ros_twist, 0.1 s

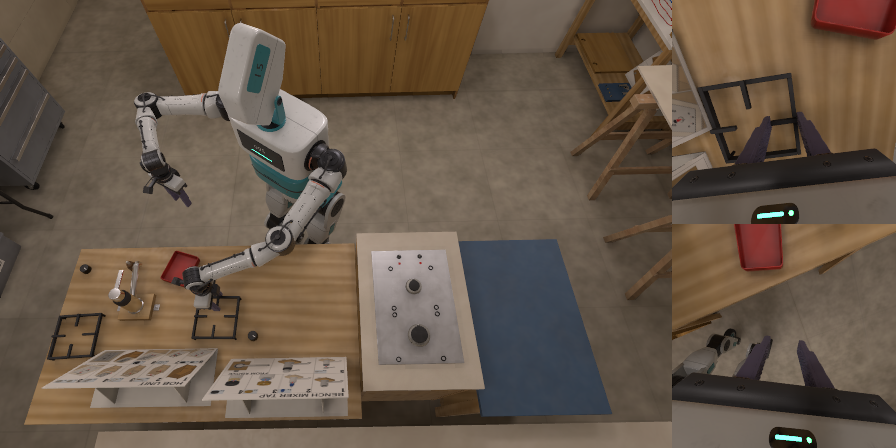R 401 -250 978, -1 0 -100, 12 -99 0, 50. L 608 100 852, -1 0 -100, -81 -59 1, 48. Base. Camera 667 728 2258, -37 -29 -88, -59 81 -2

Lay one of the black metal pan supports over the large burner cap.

right_twist: {linear: {x: 0.000, y: 0.000, z: 0.000}, angular: {x: 0.00, y: 0.00, z: 0.00}}
right_gripper: {position: 0.051}
left_twist: {linear: {x: -0.040, y: 0.112, z: 0.152}, angular: {x: -0.01, y: 0.03, z: 0.29}}
left_gripper: {position: 0.038}
cmd_vel: {linear: {x: 0.000, y: 0.000}, angular: {z: 0.00}}
